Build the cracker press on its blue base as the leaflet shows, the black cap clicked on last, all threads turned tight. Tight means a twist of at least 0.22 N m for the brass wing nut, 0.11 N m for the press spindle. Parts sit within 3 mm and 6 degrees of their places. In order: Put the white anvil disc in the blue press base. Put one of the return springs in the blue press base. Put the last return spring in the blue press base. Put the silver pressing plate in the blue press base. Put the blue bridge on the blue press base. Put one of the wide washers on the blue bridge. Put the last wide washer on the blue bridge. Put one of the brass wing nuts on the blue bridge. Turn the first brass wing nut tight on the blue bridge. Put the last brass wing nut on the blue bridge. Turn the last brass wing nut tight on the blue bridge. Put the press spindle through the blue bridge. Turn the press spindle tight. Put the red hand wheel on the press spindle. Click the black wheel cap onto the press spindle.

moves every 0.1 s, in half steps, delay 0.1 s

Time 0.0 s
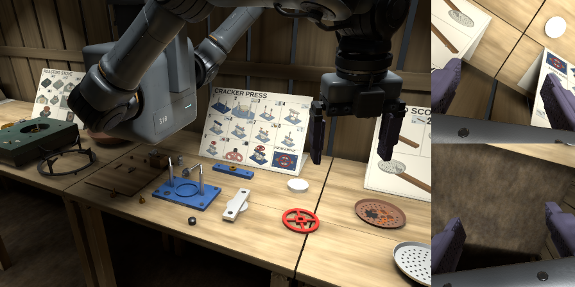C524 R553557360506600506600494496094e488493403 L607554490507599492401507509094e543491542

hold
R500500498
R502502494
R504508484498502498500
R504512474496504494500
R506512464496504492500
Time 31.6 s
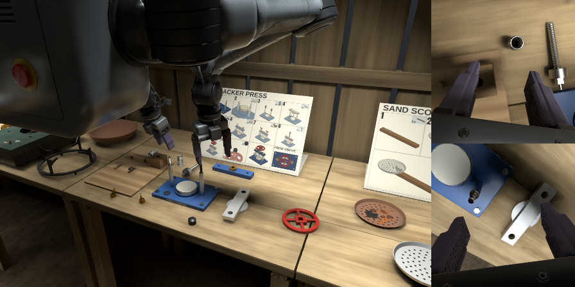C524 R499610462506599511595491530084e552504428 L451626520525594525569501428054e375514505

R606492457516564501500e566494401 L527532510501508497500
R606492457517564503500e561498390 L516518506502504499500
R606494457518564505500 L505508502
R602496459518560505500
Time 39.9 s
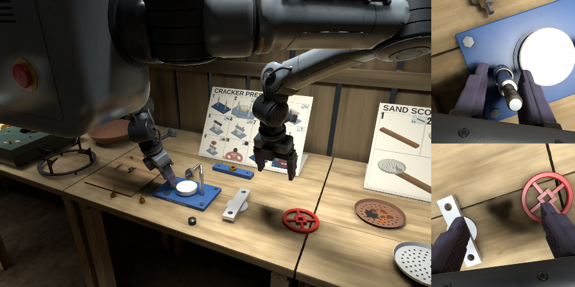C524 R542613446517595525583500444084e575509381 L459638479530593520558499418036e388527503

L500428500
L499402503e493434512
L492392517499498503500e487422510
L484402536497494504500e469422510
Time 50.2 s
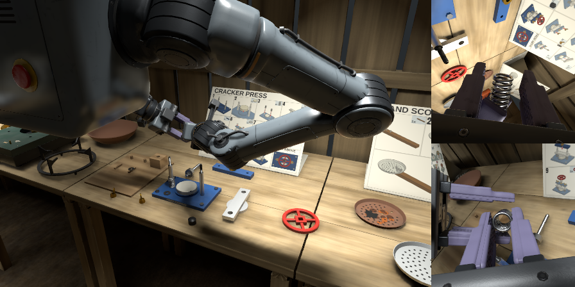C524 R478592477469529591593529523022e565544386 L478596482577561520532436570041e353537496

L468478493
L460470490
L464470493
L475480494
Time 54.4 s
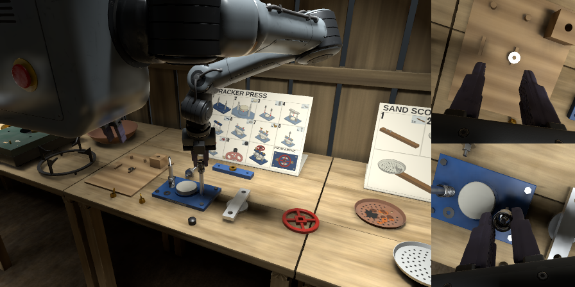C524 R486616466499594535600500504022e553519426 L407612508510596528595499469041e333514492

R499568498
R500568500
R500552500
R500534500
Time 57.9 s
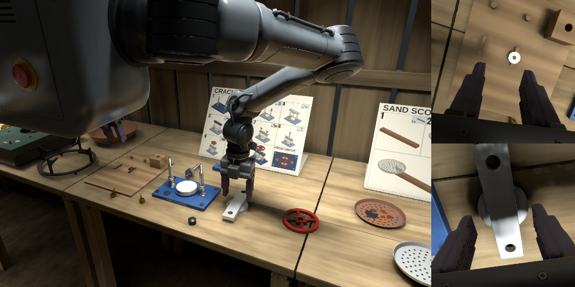C524 R514638453500600499592500461066e560525414 L407612508510596528595500469041e333514492

hold
hold
R500500500
R500502500500500500490
R500508500
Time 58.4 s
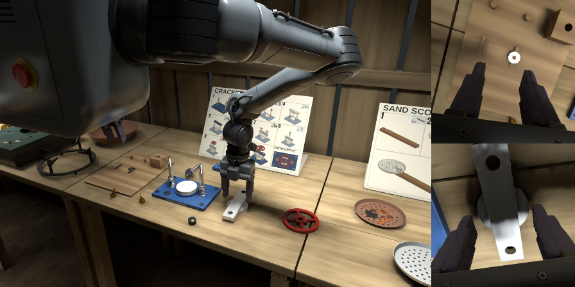C524 R514639453500600500592500461066e560526414 L407612508510596528595499469041e333514492

R498516501502500499500
R498522501
R500524500
R500518500
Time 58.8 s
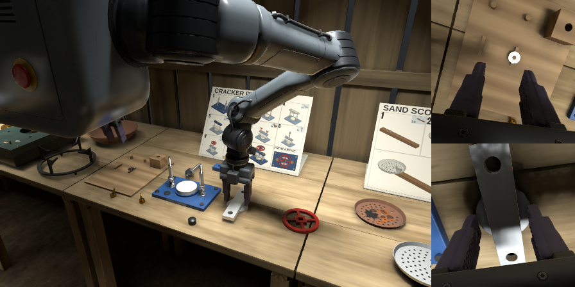C524 R514643453500600500592500461056e559528414 L407612508510596528595499469041e333514492

R500512500
hold
hold
hold
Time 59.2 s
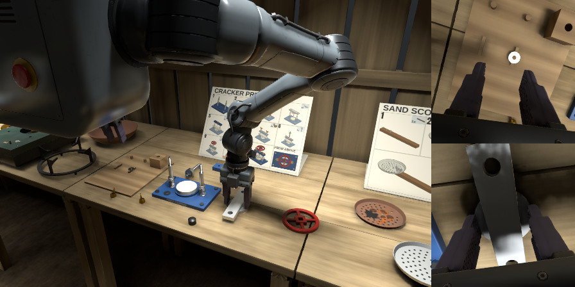C524 R514645453500600500592500461056e558530415 L407612508510596528595499469041e333514492

R500500500500502500460
R500500500500502500460
R500500500500500500460
hold
hold
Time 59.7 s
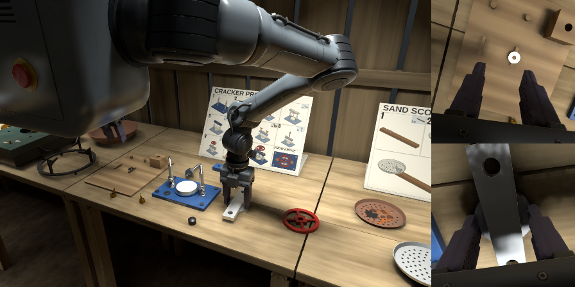C524 R514645453500600500592500460051e558530415 L407612508510596528595499469041e333514492

R500500500500500500460
R500500500500500500490
R500500500500500500490
R500500500500500500490
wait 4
R500486500
R500466500
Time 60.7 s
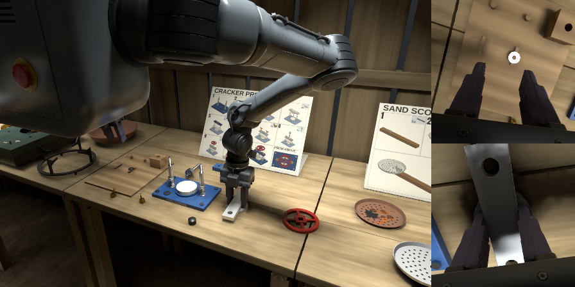C524 R514645453500600500592500460035e558530415 L407612508510596528595499469041e333514492

R501434502
R501406502e519442493
R499390503500498500500
R493388503498492501500
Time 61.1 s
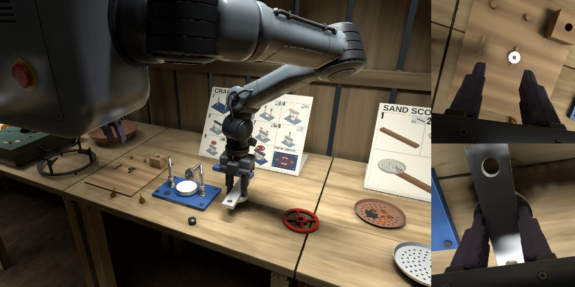C524 R514632453500600501592500460035e562522413 L407612508510596528595499469041e333514492

R475404512498474501500
R455426521499452498500 L500500500
R442454527499442498500
R441480530498438501500e462478555
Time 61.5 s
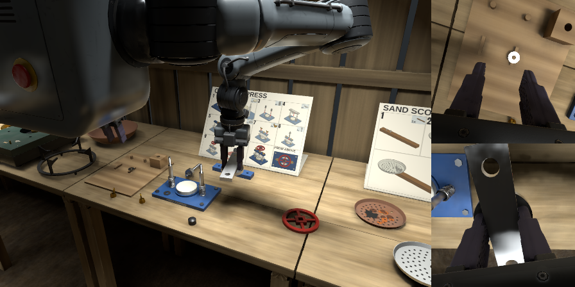C524 R508611455500600501598500480035e562510416 L407612508510596528595499469041e333514492

R441492530498438501500
R440494528500438500500
R440494528501438502500
R441496530501438502500
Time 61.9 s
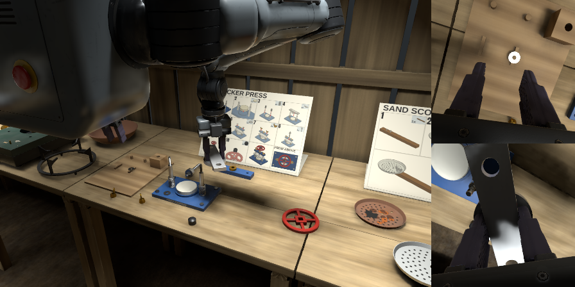C524 R495608462500600500596500528035e552507428 L407612508510596528595500469041e333515492

R441496530500438500500
R440496528500438500500
R442498527501440502500
R447504527503444501500
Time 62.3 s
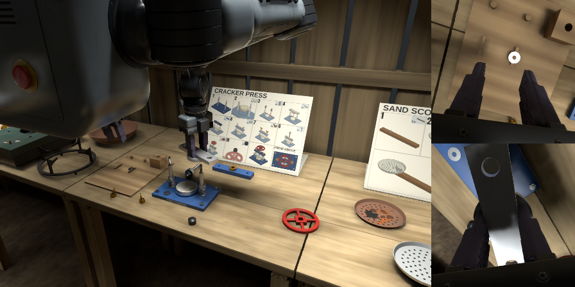C524 R482607468500600500572500569035e540506438 L407612508510596528595500469041e333515492

R461514520502458499500e455496527
R475524512500474500500
R489522505500488500500
R496516502500496500500
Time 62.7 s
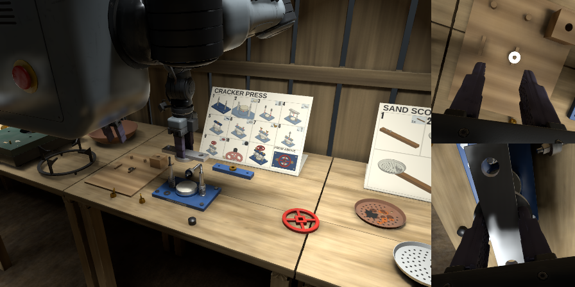C524 R473611472500600500545500589035e531506444 L407613508510596528595500469041e333515492

hold
hold
R502498499
hold
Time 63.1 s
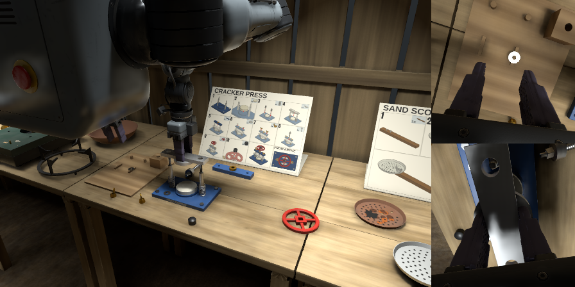C524 R472613472500600500544500590035e530507445 L407612508510596528595499469041e333515492

hold
R500502500
R500506500
R500508500
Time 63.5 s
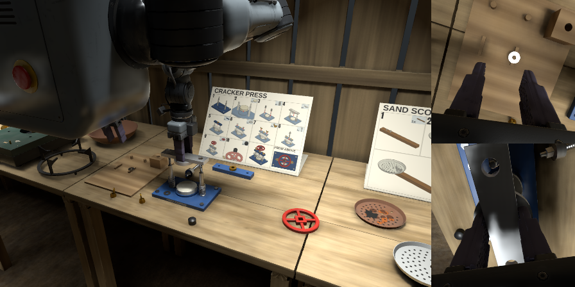C524 R472613472500600500544500590035e530508445 L407612508510596528595499469041e333515492

R501508502
R501510502
R500510500
R498508501
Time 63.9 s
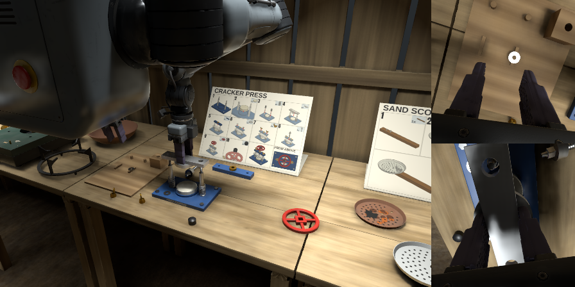C524 R472616473500600500544500590035e530509445 L407612508510596528595499469041e333515492

R498508501
R500510500
R500510500
R500508500
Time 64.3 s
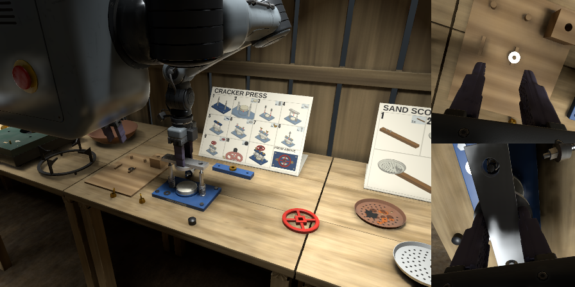C524 R472618472500600500544500590035e529511445 L407612508510596528595499469041e333515492

R500508500
R500508500
R500508500
R500508500
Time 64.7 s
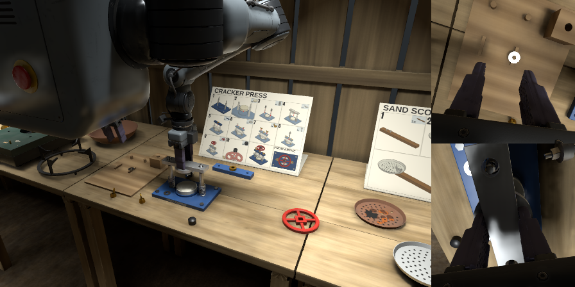C524 R472620473500600500544500590035e529512445 L407612508510596528595499469041e333515492

R500508500
R500510500
R500510500
R501508502
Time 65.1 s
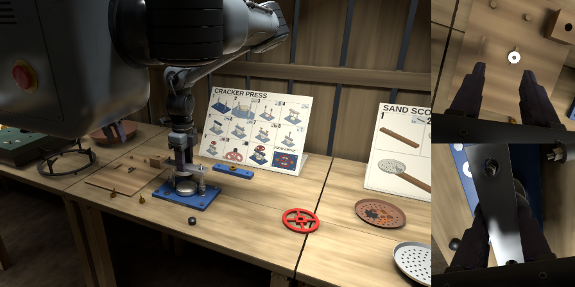C524 R472623472500600500544500590035e528514445 L407612508510596528595499469041e333515492

R501506502
hold
hold
hold
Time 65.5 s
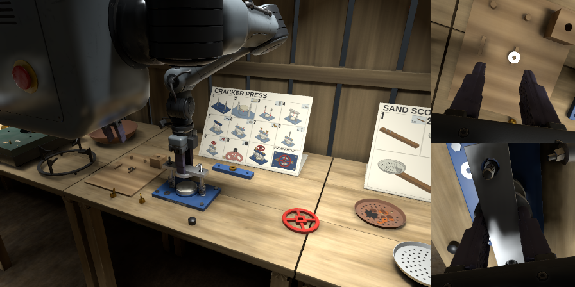C524 R472625473500600500544500590035e528515445 L407612508510596528595499469041e333515492

R500510500
R502522499
R499530498
R500530500
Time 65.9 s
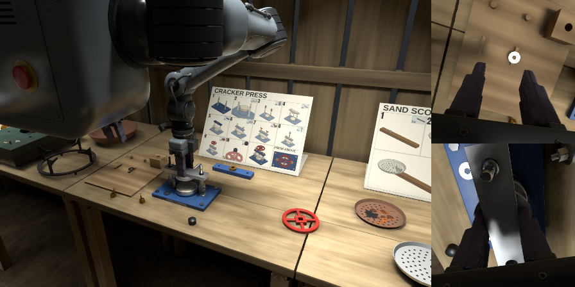C524 R472628472500600500544500590035e527517445 L407612508510596528595499469041e333515492

R500524500
R500516500
R500510500
R500508500501502502500
